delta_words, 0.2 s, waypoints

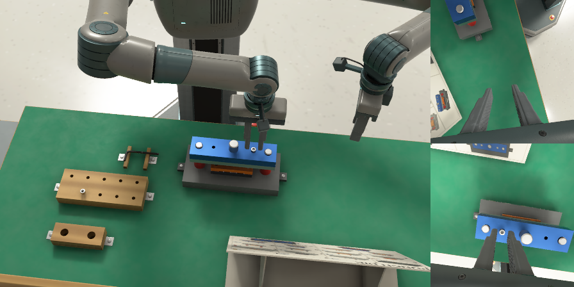R 99 1111 750, 0 100 1, -100 0 10, 22. L 350 1060 761, 0 100 0, 28 0 96, 41. Base. Camera 2117, 0 83 56, 100 0 0

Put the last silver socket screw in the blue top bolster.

R left 10 up 40 tipaway 0 L left 1 tipaway 0 B500500500
